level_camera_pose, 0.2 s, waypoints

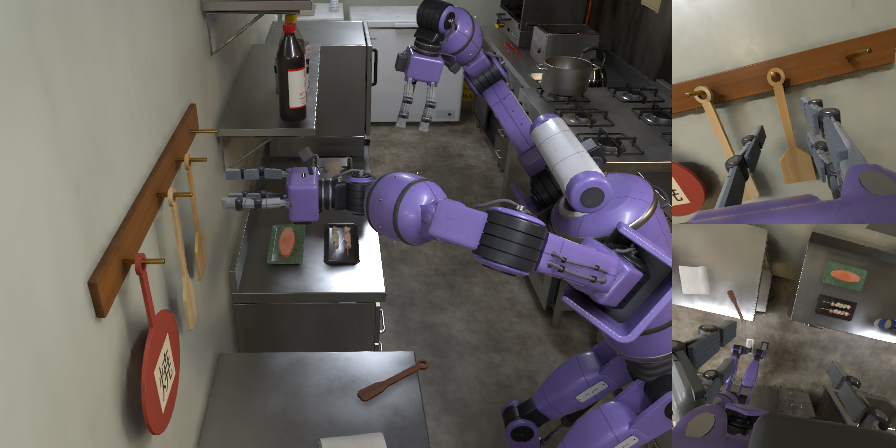R 172 551 1419, -20 98 -1, -1 1 100, 128. L -201 567 1063, -100 0 -1, -1 1 100, 57. Camera 1132, 0 51 86, 100 1 0
R543638605480598499499501600128 L450642516400500499499501600057

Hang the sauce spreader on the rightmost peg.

L452642516400500499499501600057
